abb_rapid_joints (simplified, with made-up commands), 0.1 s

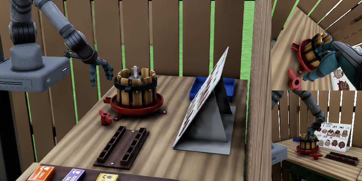R joints 56 30 30 111 35 49 -118, 434 -87 170, 4 4 -100, 46 89 5, 71, tips 13 -2 104, 20 81 105, 6 81 105. Torso joints 577. Base. Camera 984 -1471 670, -27 90 -35, 96 27 -4
MoveAbsJ [56.2,29.8,29.5,111.0,35.3,49.1,-118.0], v10, fine, tool0;
g_MoveTo 70.5;
Set_thumb [12.8,-2.4,104.4];
Set_index [20.5,80.8,105.4];
Set_middle [5.5,80.5,105.2];
Set_torso [577.0];
Set_base [0.0,0.0,0.0];

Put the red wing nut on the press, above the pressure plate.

MoveAbsJ [56.3,37.6,26.5,110.1,37.4,39.0,-118.1], v400, fine, tool0;
g_MoveTo 71.0;
Set_thumb [12.9,-2.3,104.4];
Set_index [20.4,81.0,105.4];
Set_middle [5.5,80.8,105.2];
Set_base [0.0,0.1,0.0];
